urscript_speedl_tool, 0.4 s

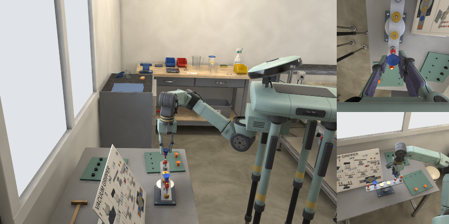R 14 650 1198, 0 100 0, -99 0 -13, 29. Base. Camera 860, 1 36 93, 100 -4 0

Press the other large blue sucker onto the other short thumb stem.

speedl(in_tool([-0.001, 0.002, 0.028, 0.00, 0.00, 0.00]), a=5)
rq_move(253)
set_base([0.000, 0.000, 0.000])
